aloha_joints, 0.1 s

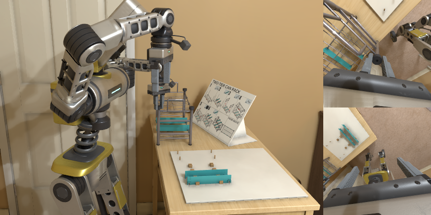R joints 147 30 -105 99 -40 98 -114, 327 -102 475, 0 0 -100, 0 -100 0, 110. L joints 88 135 -85 141 -86 91 -29, 143 435 213, 0 0 -100, -57 -82 0, 25. Torso joints 452. Base. Camera 656 -1126 742, -29 91 -31, 95 31 1
[1.533, 2.357, -1.483, 2.462, -1.507, 1.587, -0.500, 0.23, 2.563, 0.527, -1.831, 1.729, -0.699, 1.719, -1.987, 1.00, 0.452, 0.000, 0.000, 0.000]

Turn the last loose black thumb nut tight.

[1.561, 2.360, -1.520, 2.461, -1.532, 1.592, -1.019, 0.00, 2.559, 0.528, -1.833, 1.741, -0.703, 1.709, -1.983, 1.00, 0.456, 0.000, 0.000, 0.000]
